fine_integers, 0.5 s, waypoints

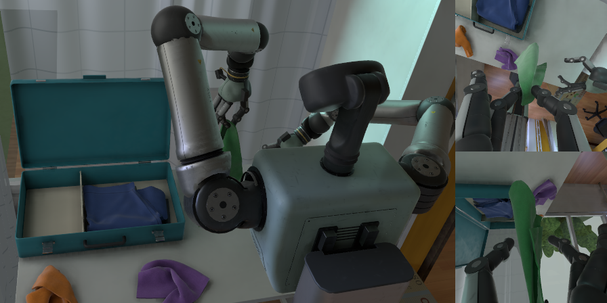R 530 -81 367, -12 75 -65, -99 -15 1, 57, tips 0 -38 145, 23 103 129, 0 37 147, -23 103 129. L 508 64 566, 0 -1 -100, 26 -97 1, 0, tips 0 9 145, 23 -83 143, 0 -8 147, -23 -78 145. Base. Camera -588 480 1320, 75 -29 -59, -27 -96 13
52980,-8067,36714,-18479,16017,8607,5730,0,-3829,14500,2303,10253,12865,0,3671,14712,-2303,10273,12911,50834,6407,56565,31061,4032,-10,0,0,869,14498,2303,-8342,14344,0,-814,14740,-2303,-7772,14530,0,0,0

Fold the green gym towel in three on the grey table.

52898,-7600,36576,-18555,15944,8662,5049,0,-3428,14500,2303,10199,12931,0,3221,14712,-2303,10201,12979,50838,6406,56582,31065,4025,-7,0,0,-2052,12734,2303,-8806,14001,0,3371,11666,-2303,-7765,14536,2,-21,-3
